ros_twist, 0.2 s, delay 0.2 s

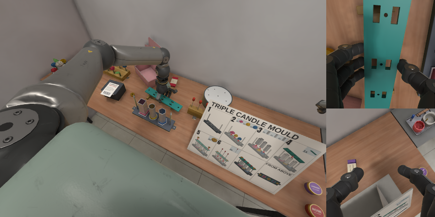R 602 -378 1133, 48 -33 -81, -49 -87 6, 52, tips 0 -36 145, 23 103 129, 0 34 146, -23 103 129. L 597 298 840, 0 -1 -100, -99 15 0, 46, tips 0 33 145, 23 -31 146, 0 -31 147, -23 -31 146. Base. Head 29 56. Camera 119 34 1533, 48 27 -83, 48 -88 0

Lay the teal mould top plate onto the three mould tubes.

right_twist: {linear: {x: 0.000, y: 0.000, z: 0.000}, angular: {x: 0.00, y: 0.00, z: 0.00}}
right_gripper: {position: 0.053}
right_thumb: {thumb_x: 0.000, thumb_y: 0.000, thumb_z: 0.000}
right_index: {index_x: 0.000, index_y: 0.000, index_z: 0.000}
right_middle: {middle_x: 0.000, middle_y: 0.000, middle_z: 0.000}
right_ring: {ring_x: 0.000, ring_y: 0.000, ring_z: 0.000}
left_twist: {linear: {x: -0.062, y: -0.004, z: 0.214}, angular: {x: -0.02, y: 0.02, z: 0.13}}
left_gripper: {position: 0.031}
left_thumb: {thumb_x: 0.000, thumb_y: 0.000, thumb_z: 0.000}
left_index: {index_x: 0.000, index_y: 0.000, index_z: 0.000}
left_middle: {middle_x: 0.000, middle_y: 0.000, middle_z: 0.000}
left_ring: {ring_x: 0.000, ring_y: 0.000, ring_z: 0.000}
cmd_vel: {linear: {x: 0.000, y: 0.000}, angular: {z: 0.00}}
head: {pan: 0.00, tilt: 0.00}
